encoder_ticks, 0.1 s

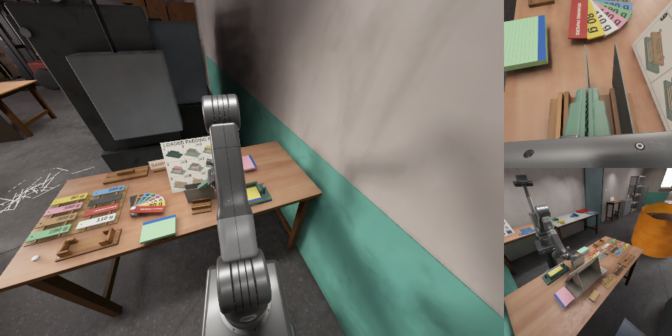R joints -6 56 78 62 67 52, 553 202 120, -9 81 -58, 99 11 0, 1. Torso joints 531. Base. Camera -83 -8 763, 76 -7 -64, -10 -100 0
1983,2680,2937,2759,2811,2639,1,531,0,0,2048

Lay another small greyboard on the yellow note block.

1982,2662,2940,2754,2817,2652,0,532,0,0,2048
